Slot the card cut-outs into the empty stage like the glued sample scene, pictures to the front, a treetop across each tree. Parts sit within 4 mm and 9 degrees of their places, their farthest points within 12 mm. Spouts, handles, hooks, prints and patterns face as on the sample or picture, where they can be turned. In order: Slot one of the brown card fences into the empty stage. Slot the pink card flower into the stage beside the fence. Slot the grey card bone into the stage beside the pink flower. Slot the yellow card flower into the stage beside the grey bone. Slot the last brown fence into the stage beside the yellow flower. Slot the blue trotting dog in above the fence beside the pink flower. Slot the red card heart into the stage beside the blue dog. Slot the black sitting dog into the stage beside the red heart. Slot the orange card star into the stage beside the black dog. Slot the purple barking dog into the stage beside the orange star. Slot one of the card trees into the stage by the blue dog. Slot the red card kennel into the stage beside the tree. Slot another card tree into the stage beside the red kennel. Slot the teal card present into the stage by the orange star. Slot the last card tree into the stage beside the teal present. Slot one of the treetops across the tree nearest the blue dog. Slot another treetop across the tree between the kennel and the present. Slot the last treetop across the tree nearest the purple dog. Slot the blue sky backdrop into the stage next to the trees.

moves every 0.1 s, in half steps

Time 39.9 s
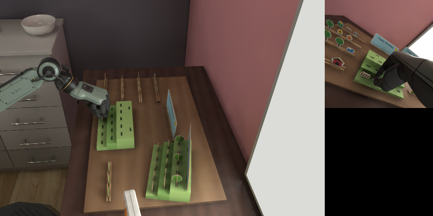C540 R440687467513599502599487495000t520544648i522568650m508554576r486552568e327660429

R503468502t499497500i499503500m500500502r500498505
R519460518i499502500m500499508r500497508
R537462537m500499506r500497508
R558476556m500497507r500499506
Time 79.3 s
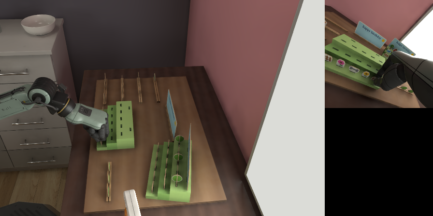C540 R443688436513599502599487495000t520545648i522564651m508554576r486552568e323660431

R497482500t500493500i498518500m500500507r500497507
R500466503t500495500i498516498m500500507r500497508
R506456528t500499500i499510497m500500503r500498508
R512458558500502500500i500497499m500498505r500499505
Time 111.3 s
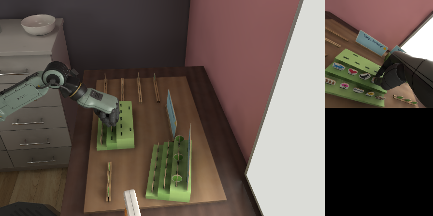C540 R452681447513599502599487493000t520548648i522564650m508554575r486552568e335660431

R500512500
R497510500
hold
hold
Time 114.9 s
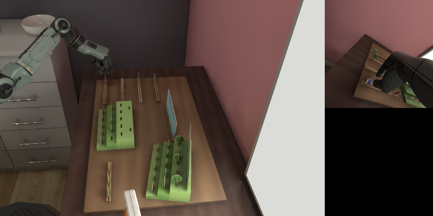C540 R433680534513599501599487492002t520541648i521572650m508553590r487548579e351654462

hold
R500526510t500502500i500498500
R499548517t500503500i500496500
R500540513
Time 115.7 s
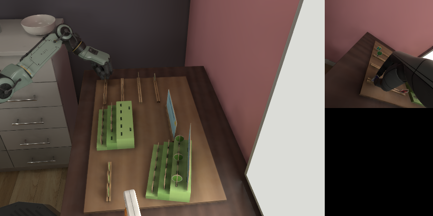C540 R432689536513599502599487492000t519546648i522565650m508553590r487548579e351654462

Rt500503500i500496500
Rt501500500i500499499
Rt501505498i501494497m500500498r500500499
Rt501509497i502490496m500499496r500500496
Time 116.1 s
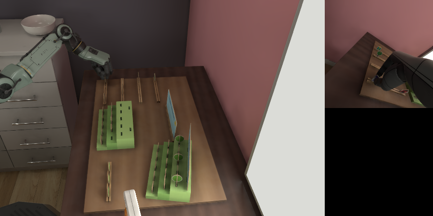C540 R432689536513599502599487492000t520547648i522564650m508553589r487548579e351654462

R501498498t501511496i502489496
R500482500m500500496r500500496
R500464500m500500496r500500497
R502438494m500500496r500500497
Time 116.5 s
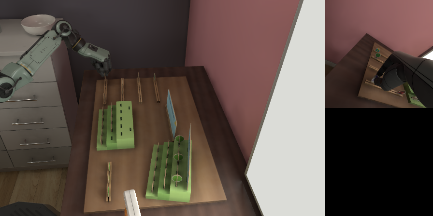C540 R432683536513599502599487492000t520548648i523563650m508552583r487548574e351654463

R505422484m500500496r500501497
R509428456m500500496r500501497
R514448427
R519472405m500500496r500501497
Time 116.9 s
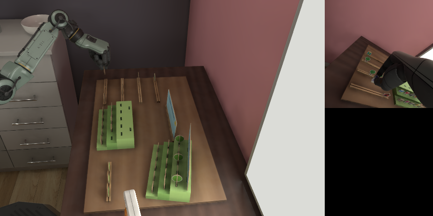C540 R435669524514599502599487492000t520548648i523563650m508552579r487549571e352654460

R522490395
R523500393
R522502395m500502499r500501498
R522502395
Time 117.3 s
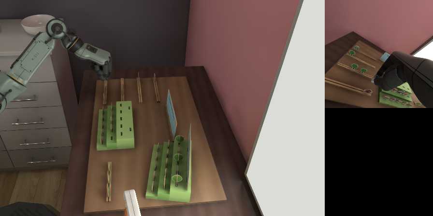C540 R440669501513599502599487492000t520548648i523563650m508553576r487551568e348658447

R522502395
R523500393
R523500393
R520500394
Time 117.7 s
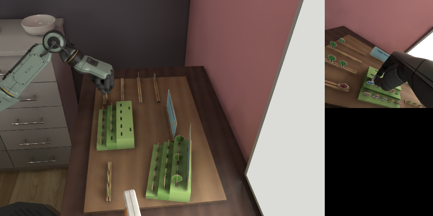C540 R444669477513599502599487492000t520548648i523563650m508554576r487551567e343660438

R522500395
R522500395
R523500393
R522502392
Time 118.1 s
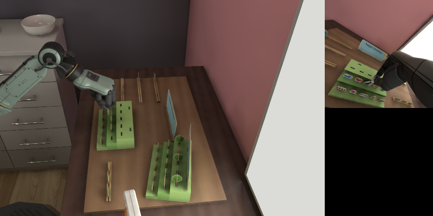C540 R449669453513599502599487492000t520548648i523563650m508554576r487551567e340660433

R521508399
R516530421
R512550446
R505550474
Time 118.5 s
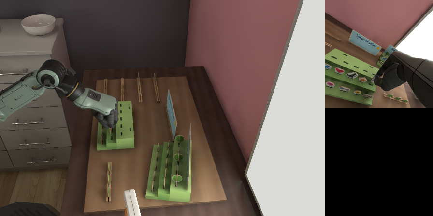C540 R452676437513599502599487492000t520548648i523563650m508554576r487551567e338660431

R501536493
R499518502
R499506502
hold
hold
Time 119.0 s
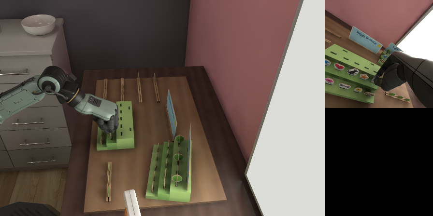C540 R452680437513599501599487491000t520548648i523563650m508554576r487551567e335660431

R500502500500498500500
R500502500500496500500
R500502500
hold
hold
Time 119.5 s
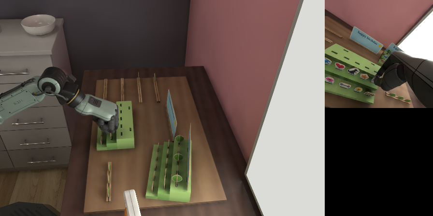C540 R452680437513599502599487493000t520548648i523563650m508554576r487551567e335660431

hold
R503504500
R504508498
hold
hold
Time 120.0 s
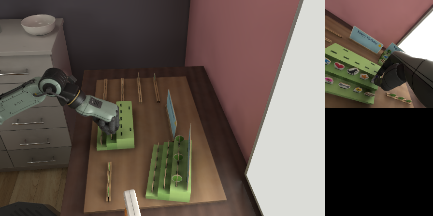C540 R453681437513599502599487493000t520548648i523563650m508554576r487551567e335660431

hold
R500500500
R497496500
hold
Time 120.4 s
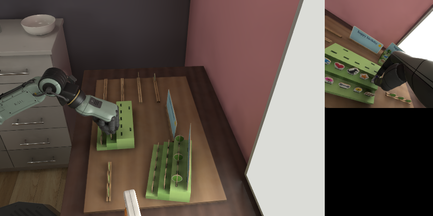C540 R453681437513599502599487493000t520548648i523563650m508554576r487551567e335660431

hold
hold
R503502500
R506506499
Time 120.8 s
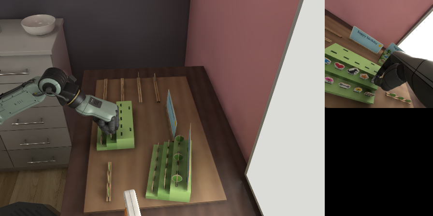C540 R453681437513599502599487493000t520548648i523563650m508554576r487551567e335660431

hold
hold
R500500500
hold
R500502500
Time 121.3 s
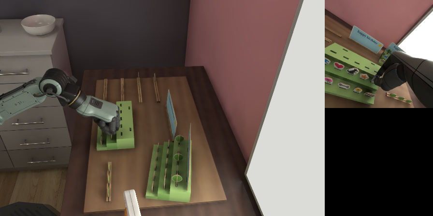C540 R453681437513599502599487493000t520548648i523563650m508554576r487551567e336660431

R500508500
R497512500
R497508500
hold
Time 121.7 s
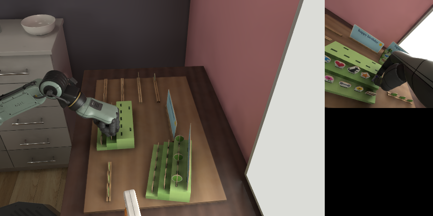C540 R453683437513599502599487493000t520548648i523563650m508554576r487551567e335660431

hold
R500502500t501505498i501495498
Rt500501500i500499500
Rt500499500i500501500
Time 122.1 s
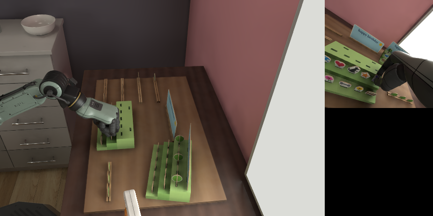C540 R453683437513599502599487493000t519547648i522564650m508554576r487551567e335660431

hold
Rt500499500i500501500
Rt500499500i500501500
R498500499t500496500i499504500
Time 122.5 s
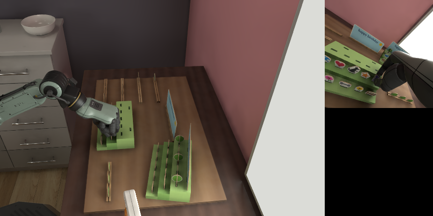C540 R453683437513599502599487493000t519545648i522565650m508554576r487551567e335660431

R497496500
R497480500i499504500m500499502r500499502
R499466504i499504500m500501504r500499506
R502456527m500500506r500498509
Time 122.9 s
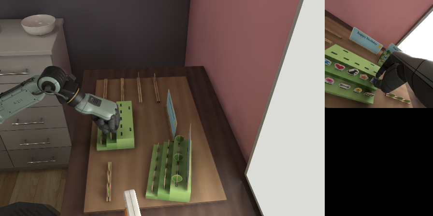C540 R452678438513599502599487493001t519542648i521570650m508554579r487550571e336660431

R502454552t501499501m500497507r500498508
R502470581t500499501m500498508r500499506
R502488601r500500504
R503498609502502501500m499501504
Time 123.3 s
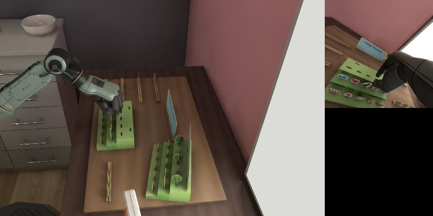C540 R453673457513599501599487493002t519541649i521571650m508552587r487548579e341660433

R503500609m500500503
R501500608m500500502
R500500607m500500501
R502498607
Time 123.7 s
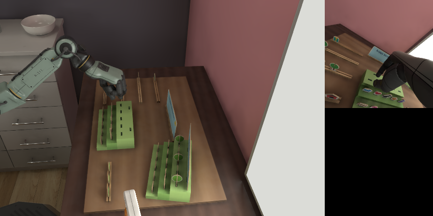C540 R454673481513599501599487492002t519541649i521571650m508552590r487549580e348659439

R502500607500500500500
R501500608
R501502605
R502514591
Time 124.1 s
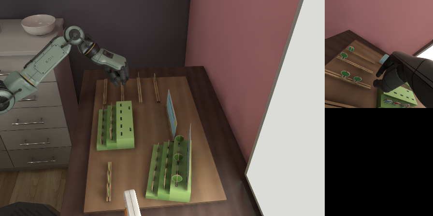C540 R454673504513599501599487492002t519541649i521571650m508552590r487549580e355656450

R501528572503502500500
R501534544
R501528518
R500518503
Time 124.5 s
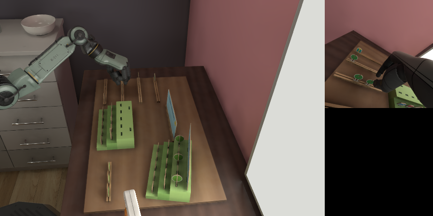C540 R455680513513599502599487490002t519541649i521571650m508552590r487549580e357654455

R498506499500498500500
hold
hold
R501526508t500502500
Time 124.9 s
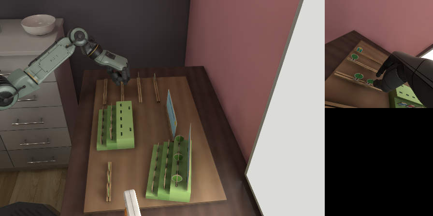C540 R455681513513599502599487491002t519541649i521571650m508552590r487549580e357655454

R500550516t500505500i500496501
R498544512t500505500
R499522504t500505500i501495500
Rt500505500i501494500
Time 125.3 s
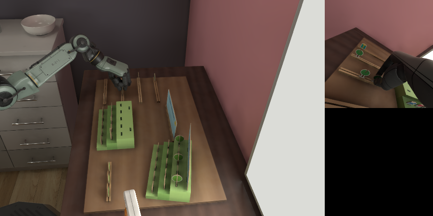C540 R454689515513599501599487491000t519546649i522567651m508552590r487549580e356655454

Rt500503500i501495500
Rt501504498i501494498m500500499r500500499
R500500500t501508497i502490496m500500496r500500497
Rt502513495i502488495r500500496
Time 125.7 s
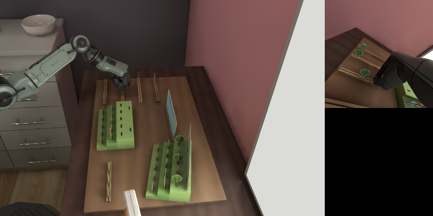C540 R454688515513599502599487491000t519546649i523561650m508552587r487549578e356655454

R500498500t502515495i501492496m500500496
R500484500i501494497m500500496r500500497
R500464497t502514495i501494497m500500496r500500497
R500442490i501494497m500500496r500500497
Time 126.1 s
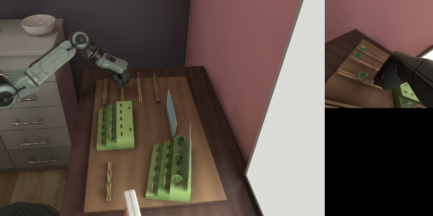C540 R454683514513599502599487491000t519546649i523560650m508552582r487549574e356655454

R502430478i501494497m500500496r500501497
R504442447i501494497m500500496r500501497
R506466415
R505486400i501494497m500501497r500501497
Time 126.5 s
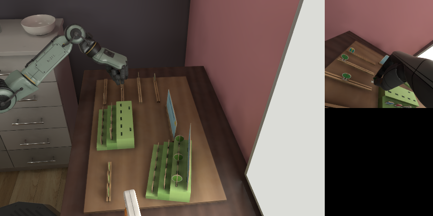C540 R455672500513599502599487491000t519546649i523560650m508552578r487550570e356655451

R505496397
R506502405
R506506421t503514495i501494497m500501499r500501498
R504512450
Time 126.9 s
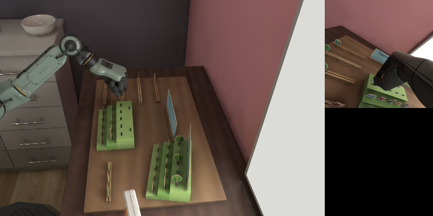C540 R456673481513599502599487491000t519546649i523560650m508554576r487551568e351658442

R500518477
R499514494
hold
hold
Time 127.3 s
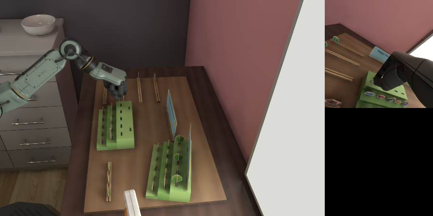C540 R456675480513599502599487491000t519546649i523560650m508554576r487551567e349659440

R500500500
hold
R503502500500504500500
R503502500500508500500
R502502501
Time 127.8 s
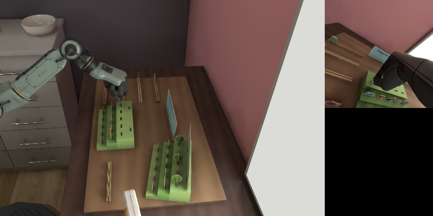C540 R457675479513599501598487488000t519546649i523560650m508554576r487551567e350658441

Rt504515495i501495497
hold
hold
R501502498
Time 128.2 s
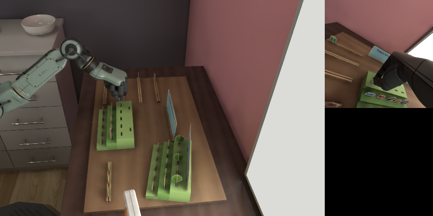C540 R457676480513599501598487488000t520546649i523560650m508554576r487551567e350658441

R504506498
hold
R500504500
hold
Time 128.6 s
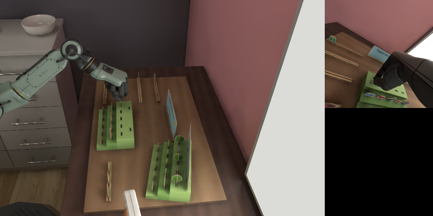C540 R457676479513599501598487488000t520546649i523560650m508554576r487551567e350658441

hold
R497500500
R496496502
R496496502
